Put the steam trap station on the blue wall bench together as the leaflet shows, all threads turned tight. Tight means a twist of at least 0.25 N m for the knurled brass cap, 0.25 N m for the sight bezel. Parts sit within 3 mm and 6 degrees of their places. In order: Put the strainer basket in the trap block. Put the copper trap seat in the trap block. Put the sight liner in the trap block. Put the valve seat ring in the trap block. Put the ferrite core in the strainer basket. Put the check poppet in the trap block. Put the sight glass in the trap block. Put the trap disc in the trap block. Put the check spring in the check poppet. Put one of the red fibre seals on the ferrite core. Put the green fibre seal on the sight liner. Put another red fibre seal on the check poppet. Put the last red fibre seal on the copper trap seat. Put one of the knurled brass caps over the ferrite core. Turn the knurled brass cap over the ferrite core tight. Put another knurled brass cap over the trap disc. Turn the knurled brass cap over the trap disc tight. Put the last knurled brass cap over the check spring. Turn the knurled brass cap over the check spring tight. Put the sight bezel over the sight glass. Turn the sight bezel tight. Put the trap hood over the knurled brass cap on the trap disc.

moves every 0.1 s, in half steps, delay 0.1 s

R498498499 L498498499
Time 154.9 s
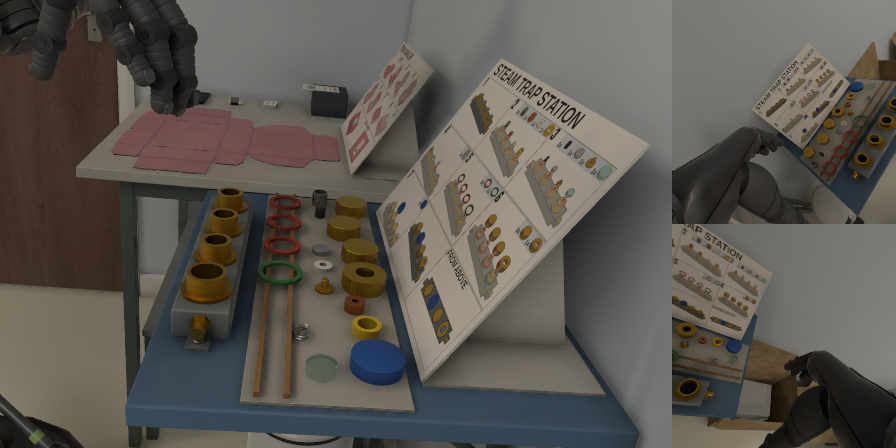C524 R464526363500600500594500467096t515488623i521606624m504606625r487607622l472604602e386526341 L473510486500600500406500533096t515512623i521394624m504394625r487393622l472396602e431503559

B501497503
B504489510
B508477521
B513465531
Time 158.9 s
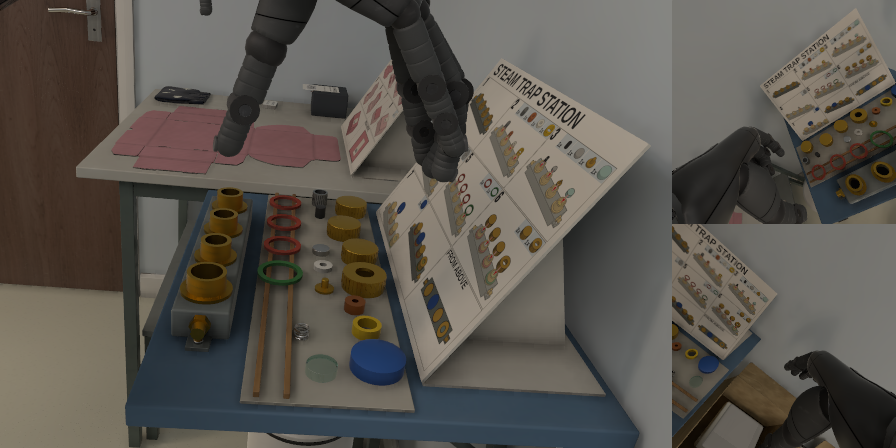C524 R500526333500600500599500511096t515488623i521606624m504606625r487607622l472604602e439527281 L476527468499600500401499489044t515495625i515415626m506456574r490460566l479461560e399511515

R445498411 L550590520501498498500t500489500i500511500
R457496431 L548590522t500490500i500505500e511530506
R473498460 L550590522t500492500i500505500e514528502
L549588524500498500500t500497499i500507499r500500499e514528502
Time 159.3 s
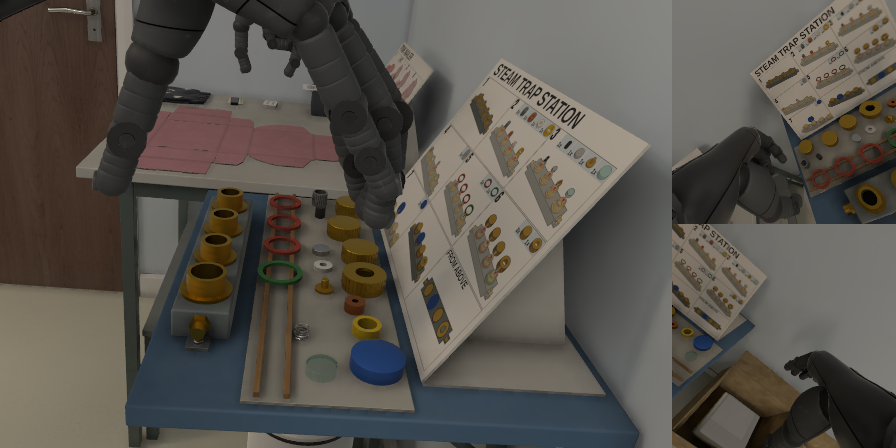C524 R492526318500600500599500511096t515488623i521606624m504606625r487607622l472604602e429530271 L486545473500600500401500488026t515482625i515425626m506456574r490460566l479461560e402518517

L550590522t500501500i500501500r500499500e521532499
L550588522499498497500t500501500i500501500r500500501e522530497
L548590522499498497500t501489498i501510498m500500499r500500499l500500499e522532497
R498496499 L546586521501498498500t500497500i500501500m500500501r500501500l500501500e523530495
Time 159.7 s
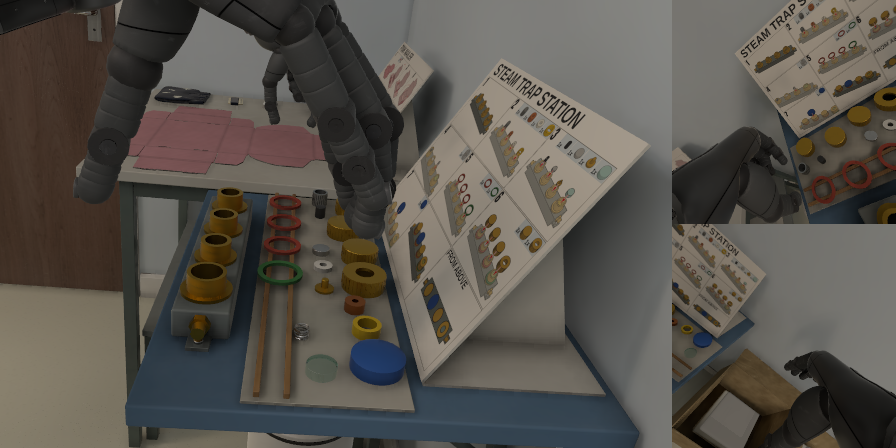C524 R492527318500600500599500511096t515488623i521606624m504606625r487607622l472604602e429530270 L497564477499600500401499487020t516479624i516430625m506456574r490460566l479461560e406524516

L544586520501498498500m500500501l500501500e524528491
L543584518i499495501r500500501
L535566515i499498500l500499500
L522550511
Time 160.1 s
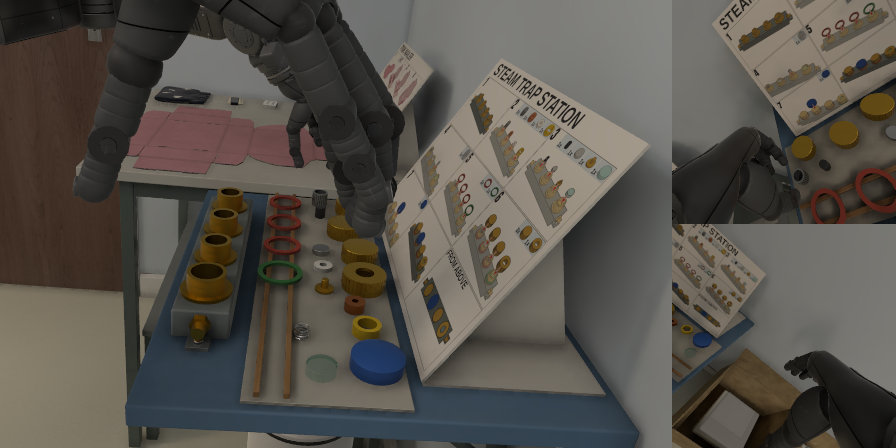C524 R492527318500600500599500511096t515488623i521606624m504606625r487607622l472604602e429530270 L505581481500600500401500486021t515478624i515428625m506456575r490460566l479461560e411530514

L509526505
L502510501
L500498500500498500500
L498496499
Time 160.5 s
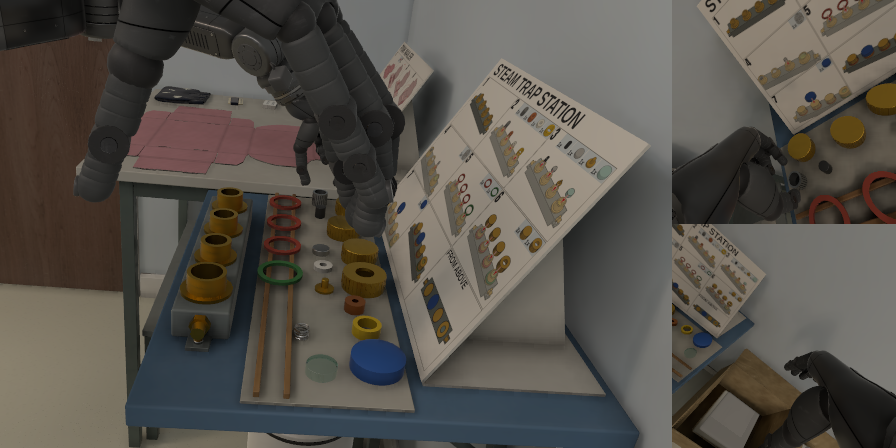C524 R491526318500600500599500511096t515488623i521606624m504606625r487607622l472604602e429530270 L507584481500600500401500485021t515479624i515428625m506456575r490460567l478461560e412532514

hold
L497498501
hold
R496496501 L497496503
hold
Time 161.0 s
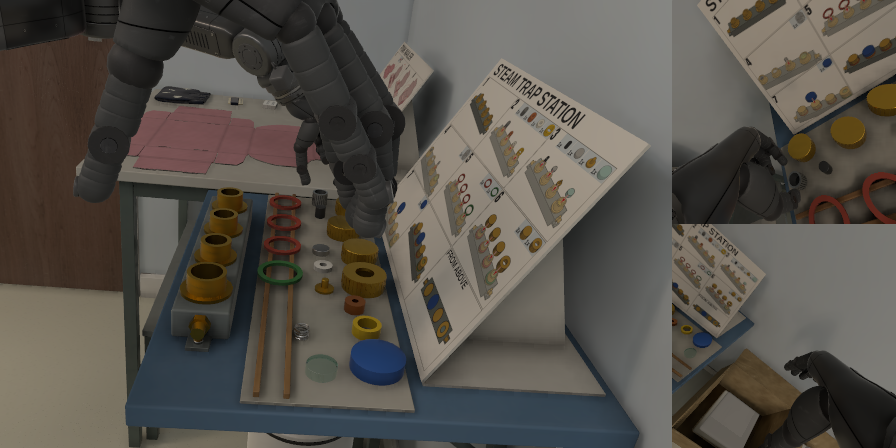C524 R492527318500600500599500511096t515488623i521606624m504606625r487607622l472604602e429530270 L507584481500600500401500485021t515479624i515428625m506456575r490460567l478461560e412532514

R496496501
hold
hold
L498512499
L498526499
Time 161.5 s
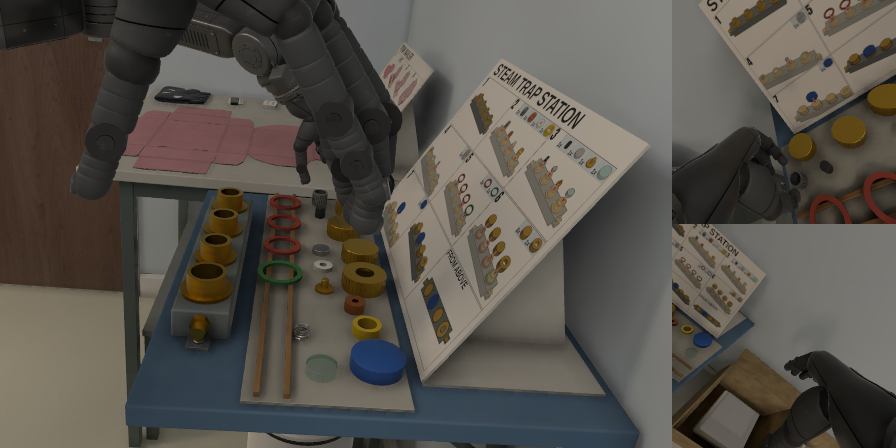C524 R491526318500600500599500511096t515488623i521606624m504606625r487607622l472604602e429530270 L507584481500600500401500485021t515479624i515428625m506456575r490460567l478461560e412532514

L498532499
L498524499
L498512499
hold
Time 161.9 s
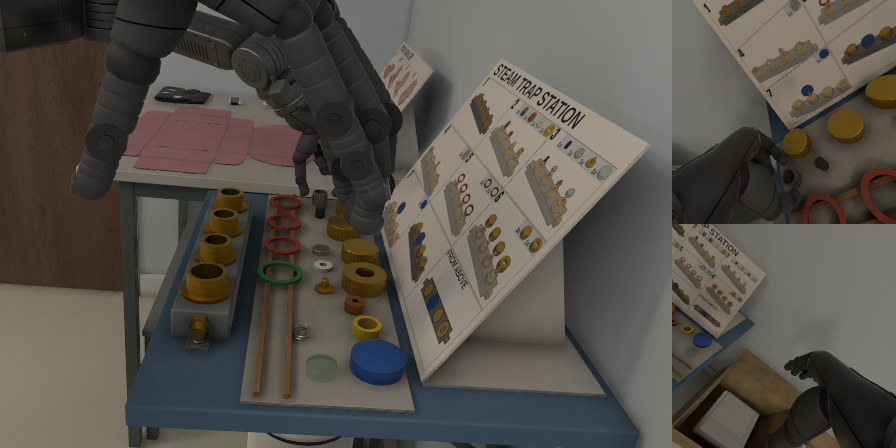C524 R491526318500600500599500511096t515488623i521606624m504606625r487607622l472604602e429530270 L507590481500600500401500485021t515479624i515428625m506456575r490460567l478461560e412534514

hold
L497498501
hold
L499498502500502500500t500494500i500504500
L498498499500506500500
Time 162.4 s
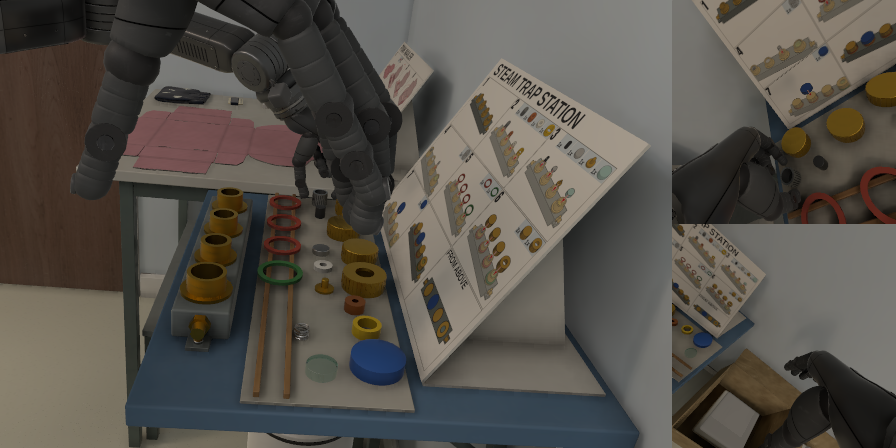C524 R491526318500600500599500511096t515488623i521606624m504606625r487607622l472604602e429530270 L507590481500600500401500485020t515477625i515429625m506456575r490460567l478461560e412534514

L498498499500508500500t500495500i500505500
Lt500495500i500505500
Lt500496500i500505500
Lt500496500i500505500
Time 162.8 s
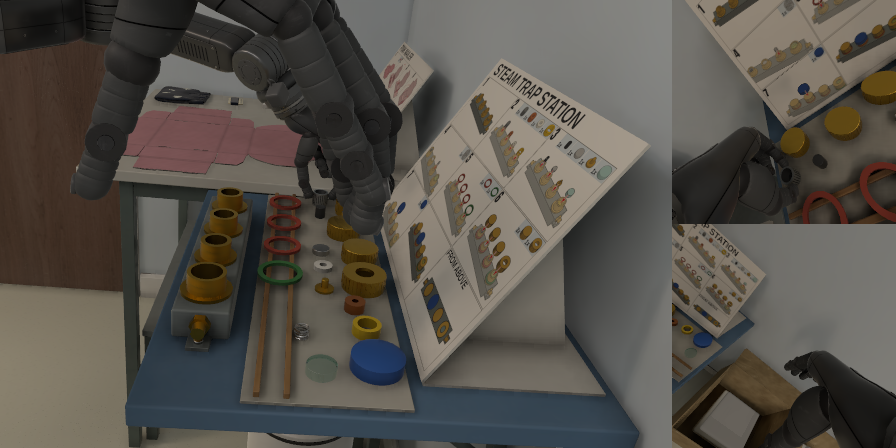C524 R491526318500600500599500511096t515488623i521606624m504606625r487607622l472604602e429530270 L507590481500600500401500489011t515471625i515434626m506456574r490460567l478461560e412534514

Lt500498499i500502499
Lt500494498i501506498m500500498r500500498l501500499
Lt500490497i501510497m500500497r500500497l501500497
Lt501489497i501510497m500500497r500500497
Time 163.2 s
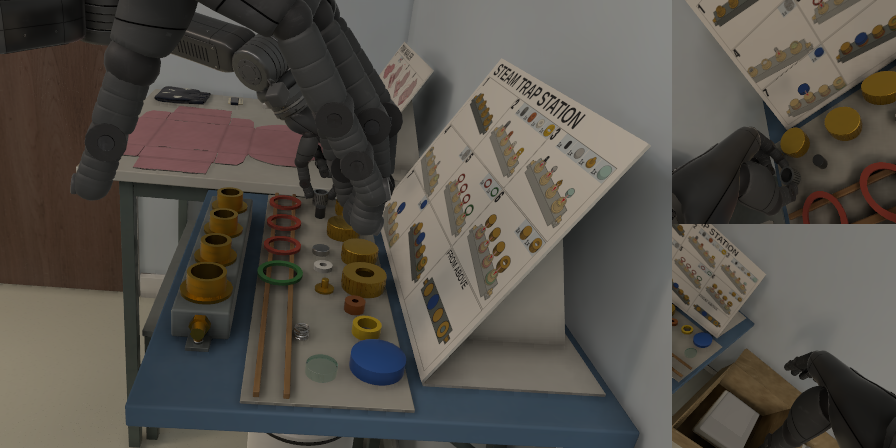C524 R491526318500600500599500511096t515488623i521606624m504606625r487607622l472604602e429530270 L507590481500600500401500489009t515470624i515436625m506456573r490460565l479461558e412534514

L495488496501498498500t501489497i501510497m500500497r500500497l501500497
L490470493501494498500m500500497r500500497
L474454477m500500497r500500497l500500498
L449450456500500500500m500500497r500500497l500500498e480472508
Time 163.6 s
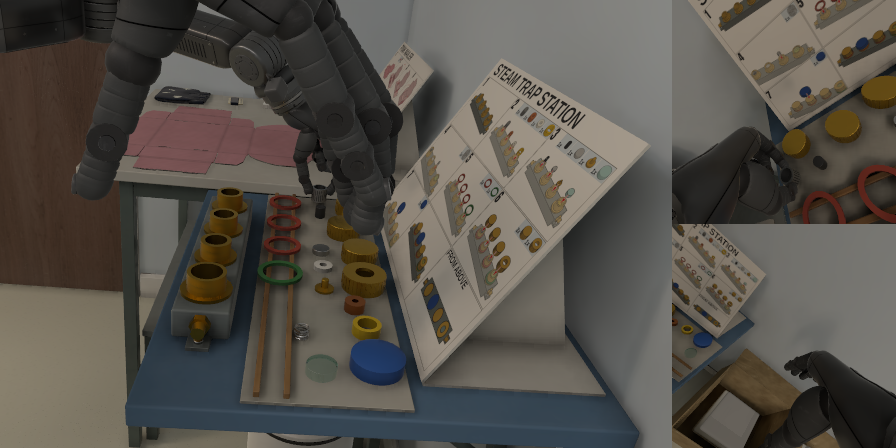C524 R491526318500600500599500511096t515488623i521606624m504606625r487607622l472604602e429530270 L505586480500600500401500486009t515470624i515436625m506456569r490460561l479460555e411533515

L428454437499506502500
L420458430499508502500m500500497r500499497l500499498
L416464427499510502500
L418468429500510500500m500500497l500499498
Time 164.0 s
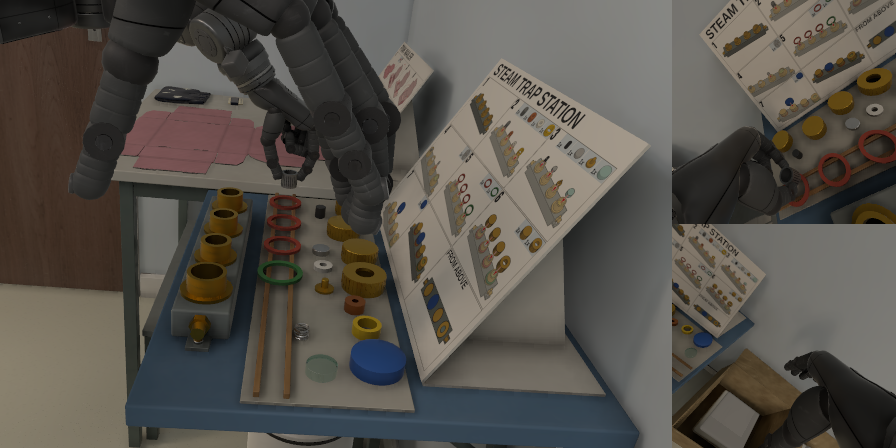C524 R491526318500600500599500511096t515488623i521606624m504606625r487607622l472604602e428529270 L490578466500600500400500491009t515470624i515436625m506456566r490460558l479460553e406529517

L422474431500510500500r500499499
L428482437499510502500
L445490451499508502500t502489497m500499499r499499499l500499499e499488497
L465502472499506502500e498492499
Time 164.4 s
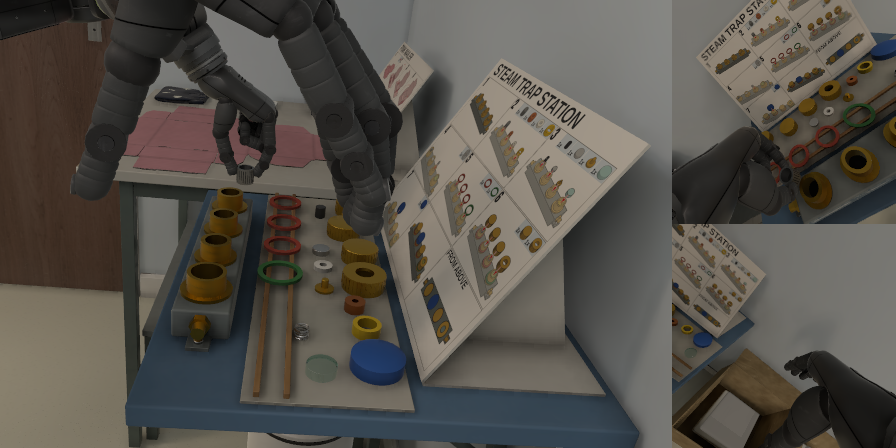C524 R491526318500600500599500511096t515488623i521606624m504606625r487607622l472604602e429529270 L476574454501600500400501497009t515470624i515436625m506456563r490459557l478459551e404527518

L483508488
L493504496r500498499
hold
hold
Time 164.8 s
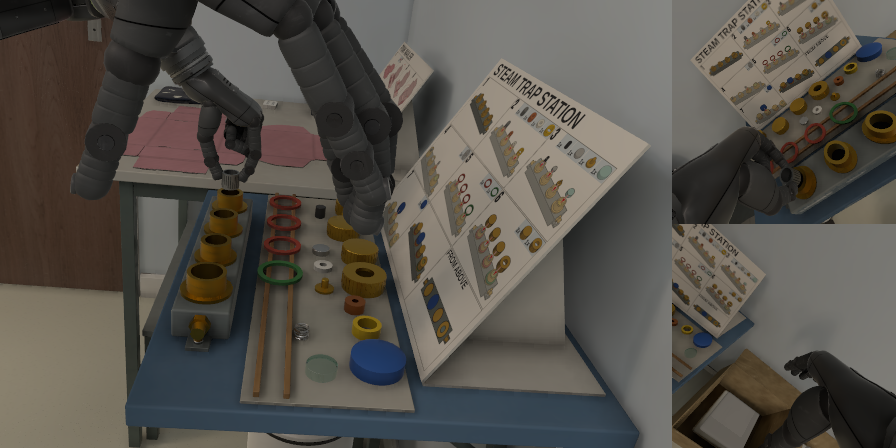C524 R491526318500600500599500511096t515488623i521606624m504606625r487607622l472604602e429530271 L474575452500600500400500498009t515469624i515436625m506455563r490457556l478458551e404526518

hold
L497500501t500492498i501508498
L499502502t500494499i501506499
L499504504t501495499i501504499m500500501r500501501l501500501
L499506502t501496499m500501502r500501502l501501502
L497508501t500497499i500503499m500501503r500501503l501501503
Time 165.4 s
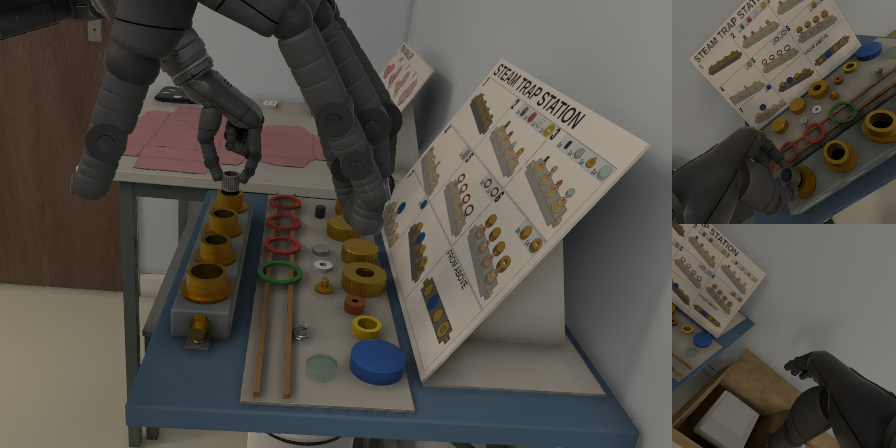C524 R491526318500600500599500511096t515488623i521606624m504606625r487607622l472604602e429530271 L474576453500600500400500498010t515470624i515435625m506455564r490457556l478458551e404527518

L498508499t500497499m500501503r500501503
L497508501i500503500m500500503r500501503l500501502
L497508501t500498500i500503500m500500503l500501502
L497508501r500500502
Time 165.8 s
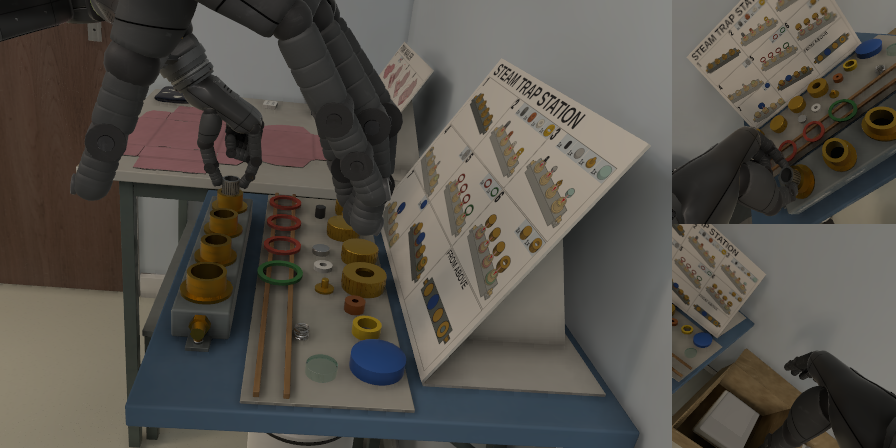C524 R491526318500600500599500511096t515488623i521606624m504606625r487607622l472604602e429530271 L474578453500600500400500498010t515470624i515435626m506456567r490459560l479460554e404528518

L498508499m500500502l500500501
L498506499i501502499r500500501
Ll501500501
L498498499t501498499m500500501
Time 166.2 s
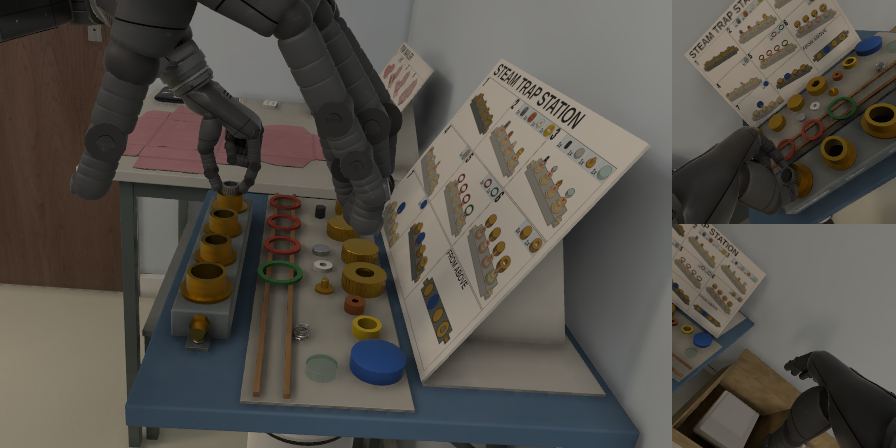C524 R491526318500600500599500511096t515488623i521606624m504606625r487607622l472604602e429530271 L474579453500600500400500498010t515471625i515435625m506456569r490459562l478460556e404528518

hold
hold
hold
hold
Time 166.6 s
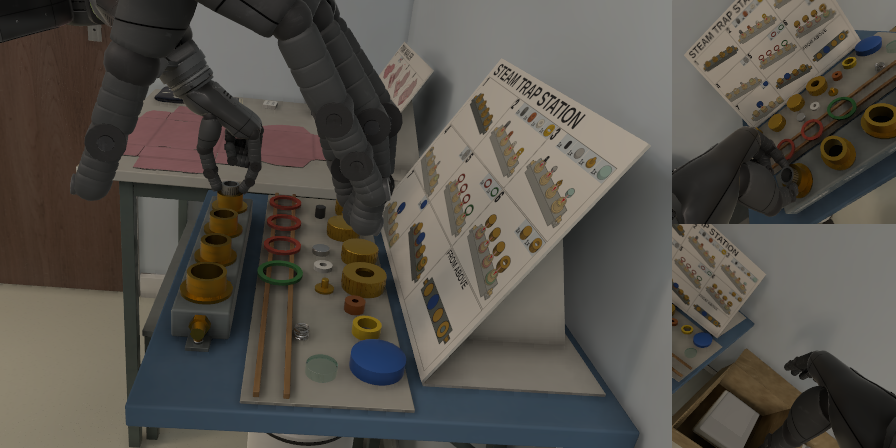C524 R491526318500600500599500511096t515488623i521606624m504606625r487607622l472604602e429530270 L474579453500600500400500498010t516471624i516435625m507457570r490459562l479460556e404528518

hold
L497498501500504500500i500501500
L497498501500508500500t500499500i500501500
Lt500501500i500499500
L500496500t500502500i500498500
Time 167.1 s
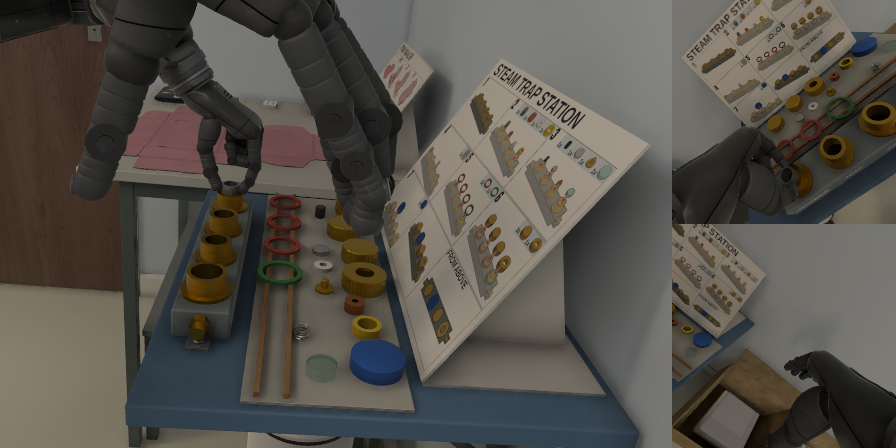C524 R491526318500600500599500511096t515488623i521606624m504606625r487607622l472604602e429530271 L474579453500600500400500502011t515471624i516434625m507457570r490459562l479460556e403529518

L507486490t500503500i500497500
L518476476t500504500i500496500
L537480457500504500500t500505500i500496500m500500502r500500502l500500502
L553490439500510500500
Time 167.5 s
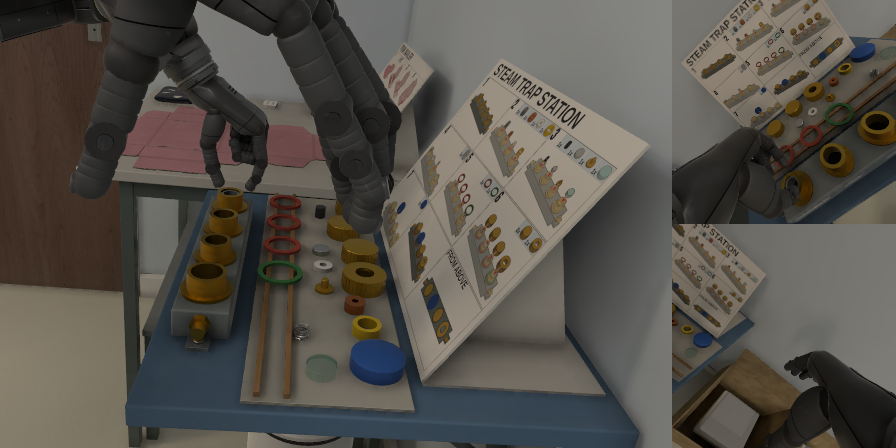C524 R491526318500600500599500511096t515488623i521606624m504606625r487607622l472604602e429530271 L478576448500600500400500503017t515476624i516430625m507457571r490459563l479460557e409527515

L563500428500516500500m500500503r500501503
L563504428501518498500i499499500l500500501e568492446
L563506430501518498500e565494441
L563508430501518498500m500500501l500501501e561498440
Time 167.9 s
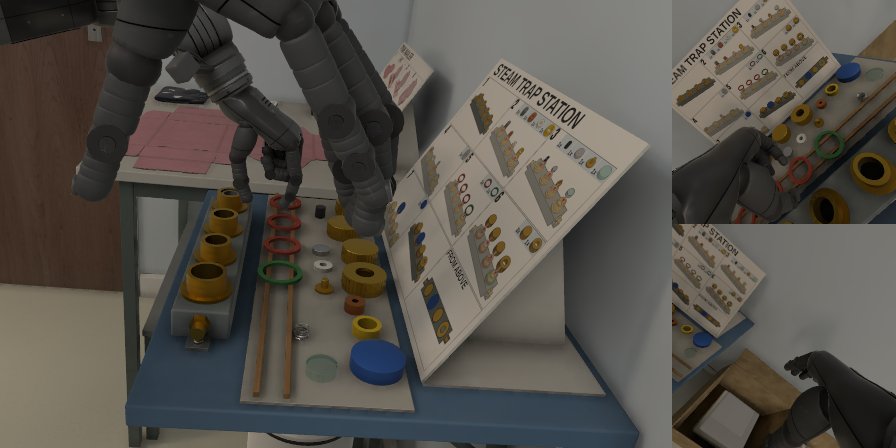C524 R491526318500600500599500511096t515488623i521606624m504606625r487607622l472604602e429529270 L491577434499600500401499514020t515478624i515428625m507457573r490460565l479460559e423525504

L563510430498518499500
L563510430498518499500
L563512430499518497500
L563512430499518497500
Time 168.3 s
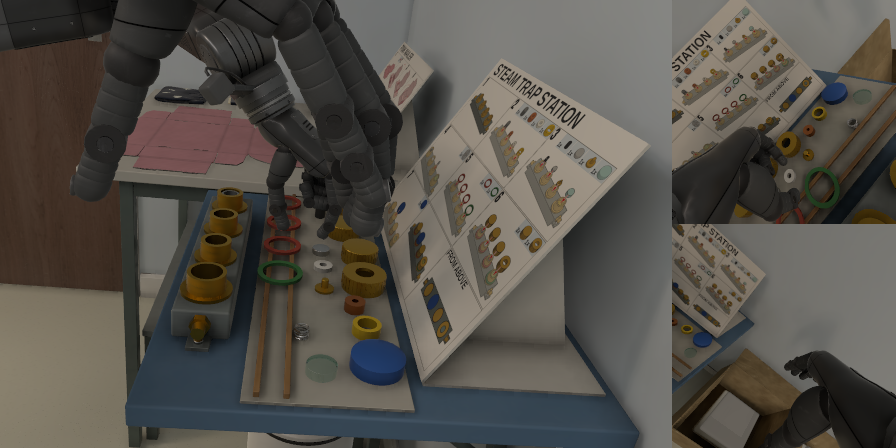C524 R491526318500600500599500511096t515488623i521606624m504606625r487607622l472604602e429529270 L504580419499600500404499527020t515478624i515428625m507457574r490460566l479461559e435527491

L562514432499516497500
L558516437501512498500e541514425
L545518452501508498500
L529516469
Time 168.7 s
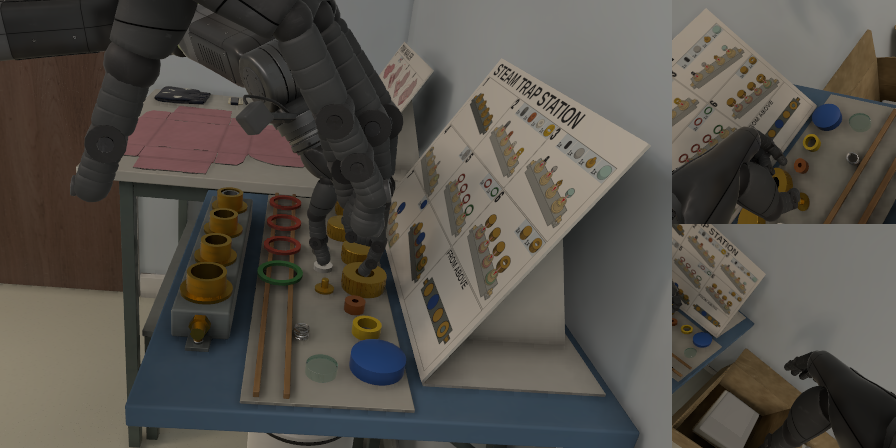C524 R491527317500600500599500511096t515488623i521606624m504606625r487607622l472604602e429530271 L516583406499600501407499536020t515478624i515428625m507457574r490460566l479461559e443530476

L513508487
hold
hold
hold
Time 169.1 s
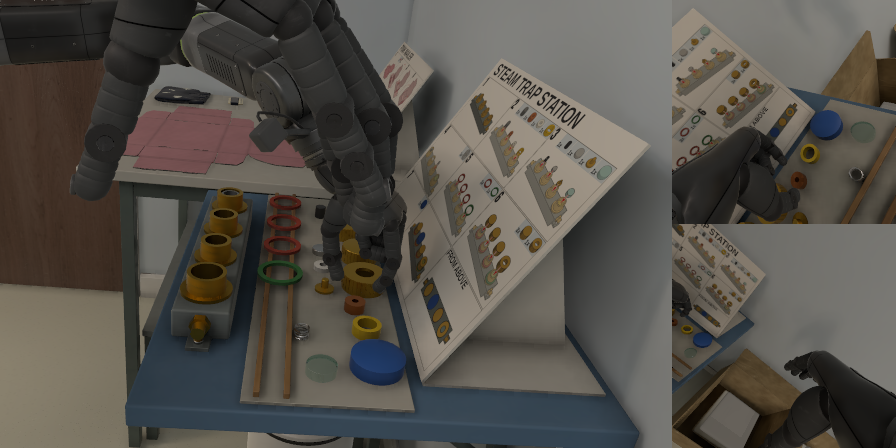C524 R491526318500600500599500511096t515488623i521606624m504606625r487607622l472604602e429530271 L518585404500600500407500536020t515478624i515428625m507457574r490460566l479461559e444532474

hold
L499500502
L499504502
L497508501
L497508501
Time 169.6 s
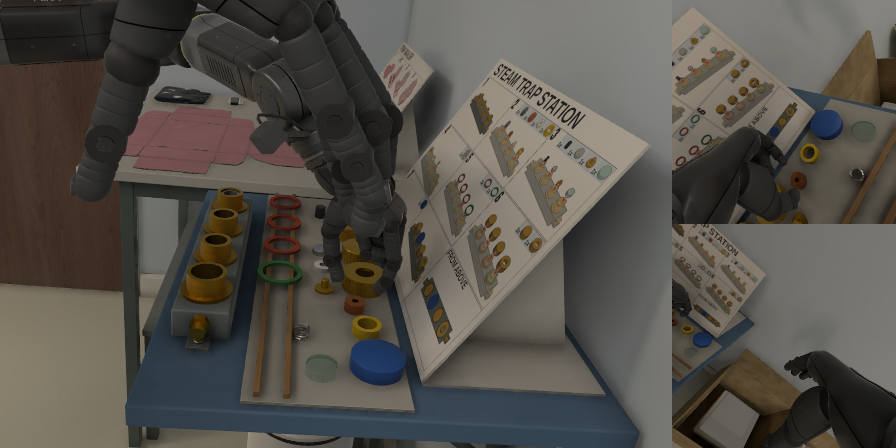C524 R491526318500600500599500511096t515488623i521606624m504606625r487607622l472604602e429530271 L518586404500600500407500536020t515478624i515428625m507457574r490460566l479461559e444532474

L497508501
L499508502
L497510501
L497508501
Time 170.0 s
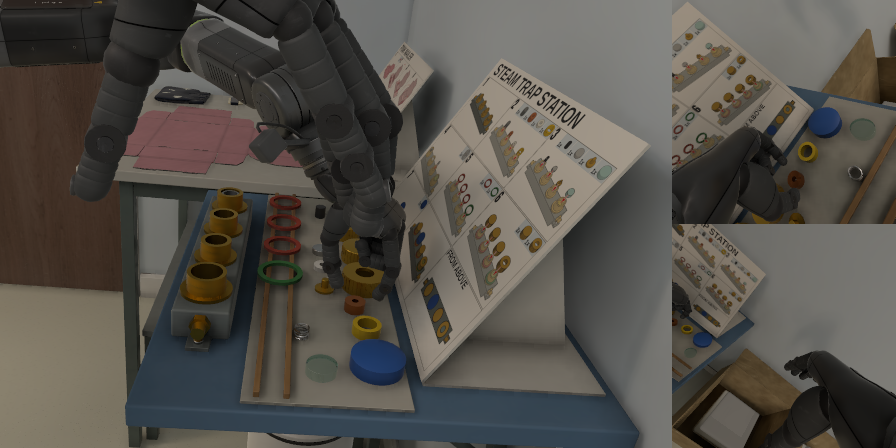C524 R491526318500600500599500511096t515488623i521606624m504606625r487607622l472604602e429530271 L518588404500600500407500536020t515478624i515428625m507457574r490460566l479461559e444533474

L497508501
L497508501
L497508501
L497508501
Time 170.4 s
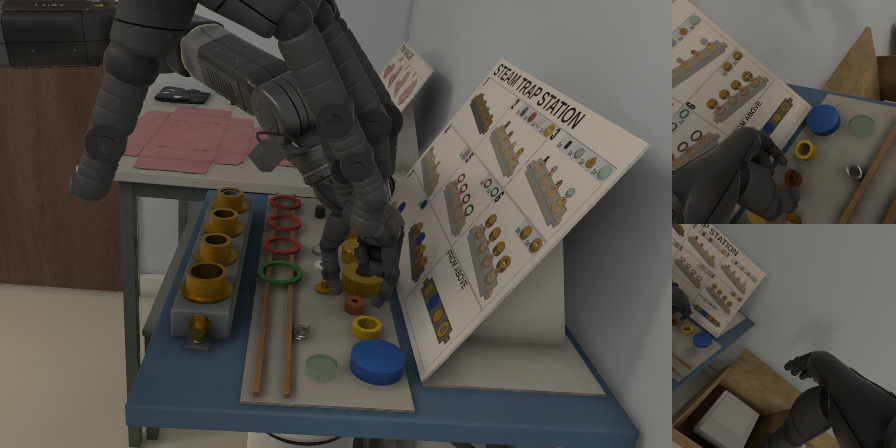C524 R491526318500600500599500511096t515488623i521606624m504606625r487607622l472604602e429530271 L518590404500600500407500536020t515478624i515428625m507457574r490460566l479461559e444534474

L497508501
L497508501
L497508501
L499510504
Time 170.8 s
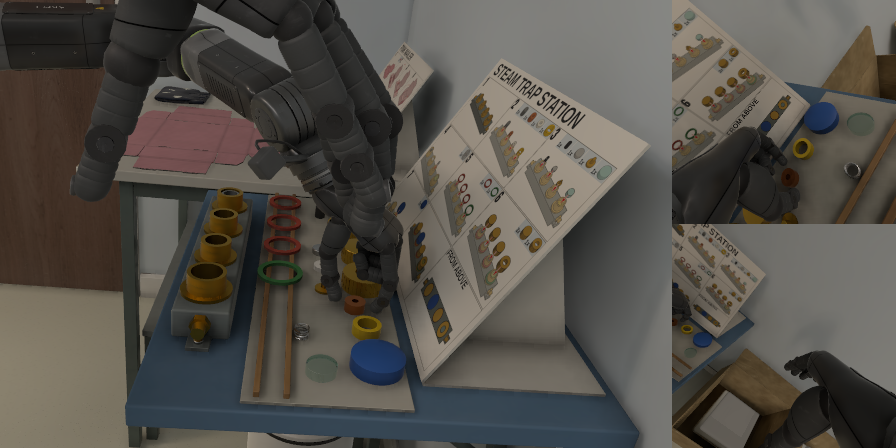C524 R491526318500600500599500511096t515488623i521606624m504606625r487607622l472604602e429530271 L518592404500600500407500536020t515478624i515428625m507457574r490460566l479461559e444536474

L499508504
L497498501
Lt500501500
hold
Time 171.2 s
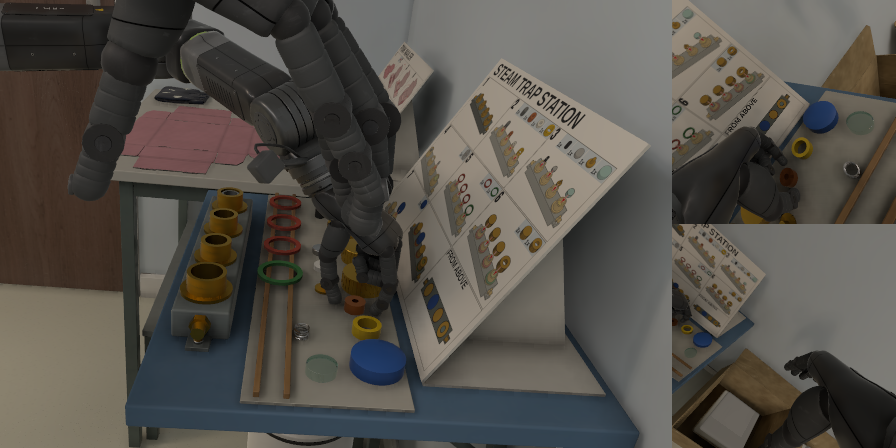C524 R491526318500600500599500511096t515488623i521606624m504606625r487607622l472604602e429530271 L518592404500600500407500536020t515478624i515428625m507457574r490460566l479461559e444536473

hold
L497498503
hold
Lt500498500i500502500
L499498504500504500500t500496500i500505500
L499498504500508500500t500496500
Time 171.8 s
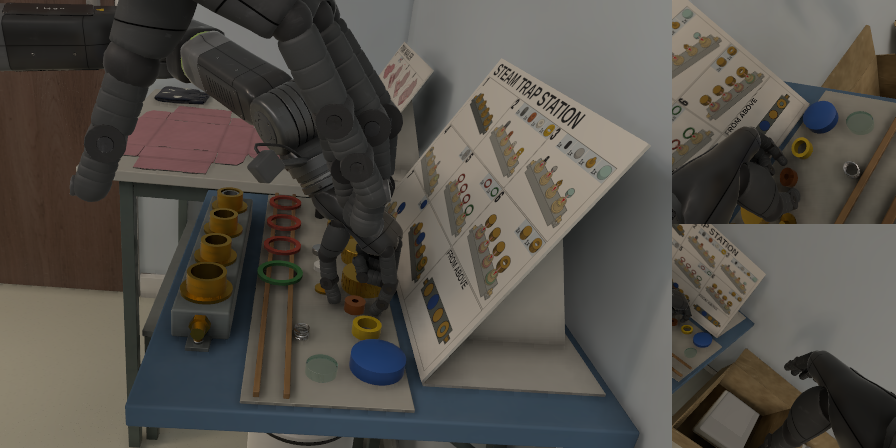C524 R491526318500600500599500511096t515488623i521606624m504606625r487607622l472604602e429530271 L518592404500600500407500537019t515477624i515429625m507457574r490460566l479461559e444536474

Lt500496500i500505500
L497498501t500497500i500505500
Lt499497500i500506500
Lt500497500i501506500
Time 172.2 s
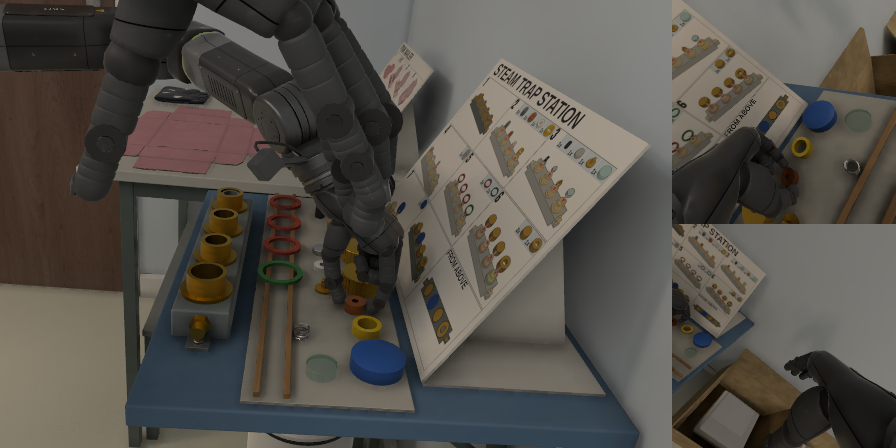C524 R491526318500600500599500511096t515488623i521606624m504606625r487607622l472604602e429530271 L518592404500600500408500539012t515473624i515434626m507457574r490460566l479461559e444536474

Lt500497500i501507499
Lt500496500i501507499
Lt500499500i500504499
L496498501t500495499i501508498m500500498r500500499l500500499
L490484505500496500500t501492498i502510497m500500497r500500497l501500497
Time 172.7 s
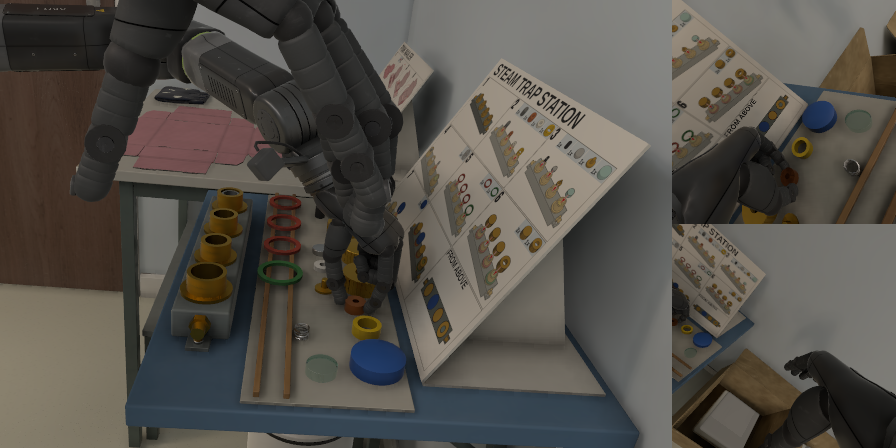C524 R491526318500600500599500511096t515488623i521606624m504606625r487607622l472604602e429530271 L518592404500600500408500539009t515471625i515437626m507457574r490460565l479461559e444536474

L482466511500494500500m500500497
L462450528498494499500t501490497i501510497m500500497r500500497l501499497
L436450542m500500497r500500497
L419456556t501491498m500500497r500500497l500500498e456468576
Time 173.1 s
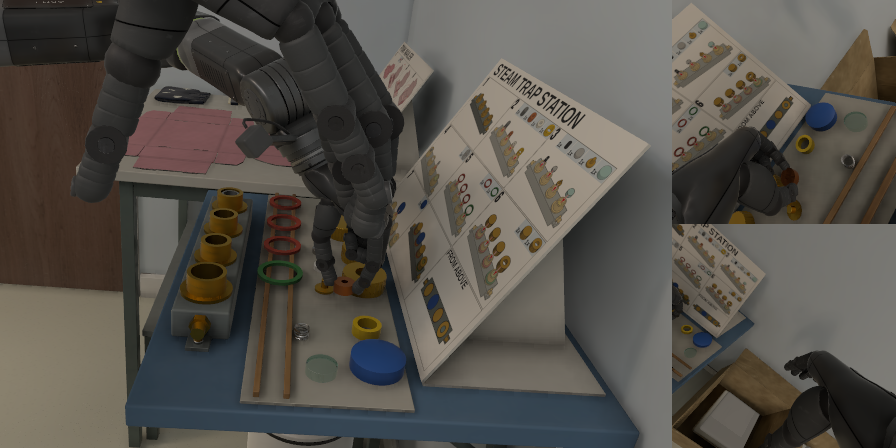C524 R491526317500600500599500511096t515488623i521606624m504606625r487607622l472604602e429530271 L511585409500600500407500536009t515471624i515438625m507456569r490460561l479460555e440532482

L414462558m500500497r500500497l500500498
L414466558
L412470558m500500497r500499497l500499498
L412474558
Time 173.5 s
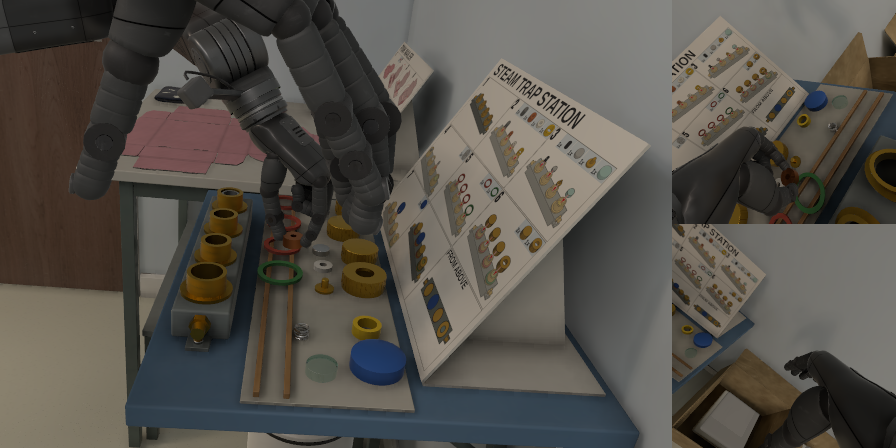C524 R491526318500600500599500511096t515488623i521606624m504606625r487607622l472604602e429530270 L494578420501600500407501536009t515471624i515438625m507456566r491460558l479460553e430528497

L411478560m500500497l500499498
L417486555m500499498r499499499e435494559
L425496549e437494551
L447508533e458504533
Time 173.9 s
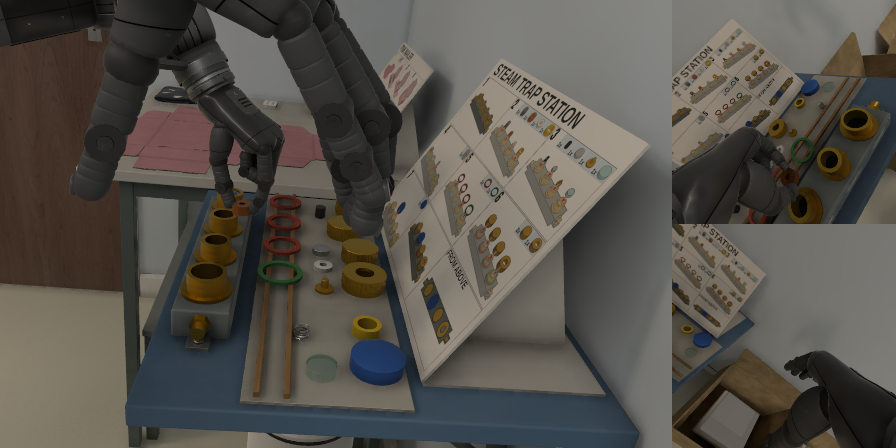C524 R491526318500600500599500511096t515488623i521606624m504606625r487607622l472604602e429530270 L478576431501600500407501536009t515471624i515438625m507456563r490459556l478459551e417527510

L473514519i501509498r500498499l500499500
L492512506
L497504501
hold
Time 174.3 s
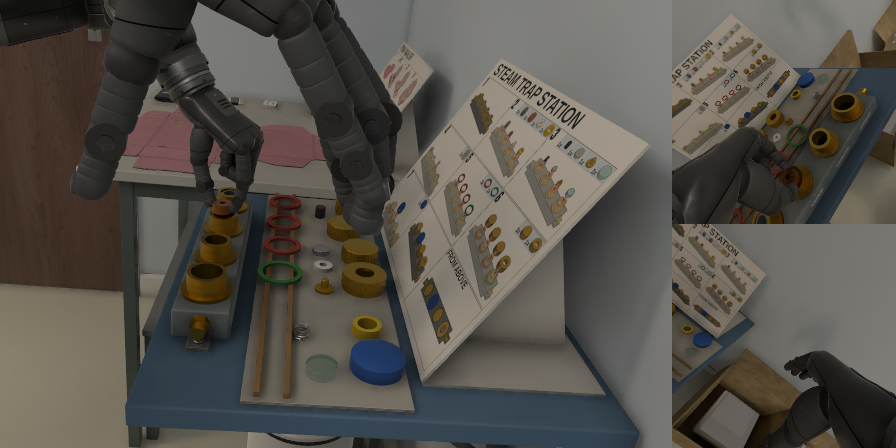C524 R491526318500600500599500511096t515488623i521606624m504606625r487607622l472604602e429530271 L475578433500600500407500536009t515471624i515438626m507455563r490457556l478458551e414528512

hold
hold
L499496502t500493498i501508498
L501498503t500494498i501506498m500500501r500501501l501501501
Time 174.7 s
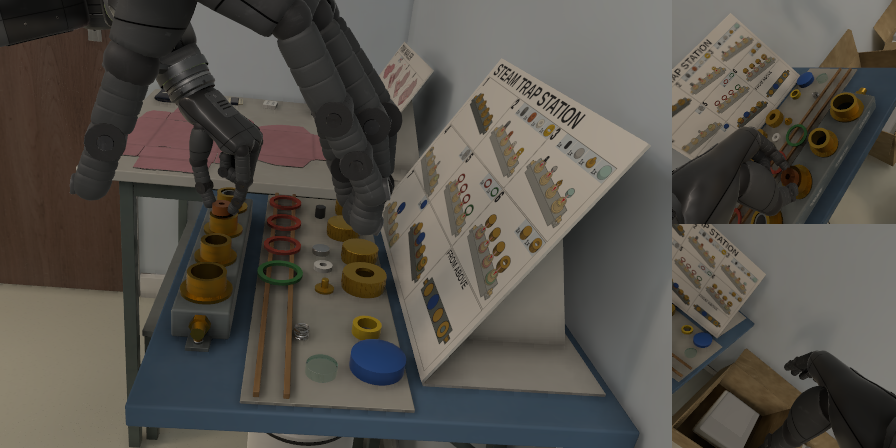C524 R491526318500600500599500511096t515488623i521606624m504606625r487607622l472604602e429530271 L475578433500600500407500536009t515471624i515438626m507455563r490457556l478458551e414528512

L503500505t500495499m500500502r500501502l501501502
L501504504i501505499m499500503r500501503
L499504502t500496499i500504499m499501503r500501503l500501502
Lm500501503r500501503l500501502
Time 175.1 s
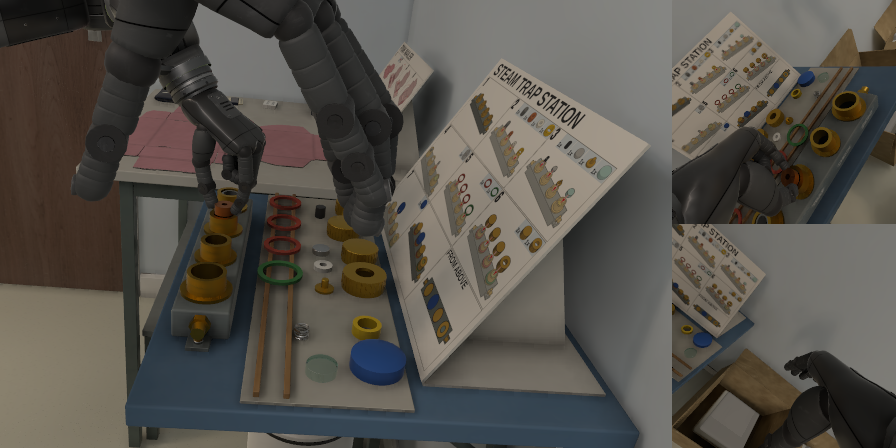C524 R491526318500600500599500511096t515488623i521606624m504606625r487607622l472604602e429530271 L475579434500600500407500536010t515471624i515437626m506456566r490458559l479459553e414529512

Lm500500503l500501502
Lr500500502
Lt500497499m500500502l501500501
Ll501500501
L496498501i500504499r500500501
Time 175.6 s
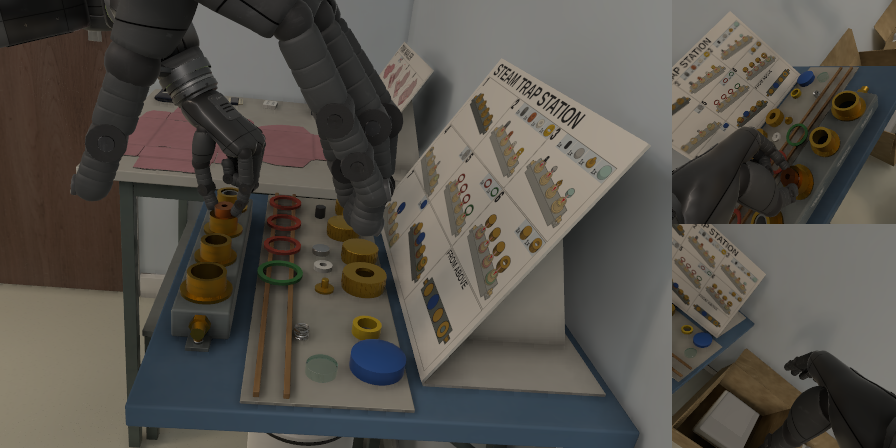C524 R491526318500600500599500511096t515488623i521606624m504606625r487607622l472604602e429530271 L475579433500600500407500536010t515472624i515438626m506456569r490459562l479460556e414529512

L496496501m500500501l500500501
L496498501
L498500499
hold
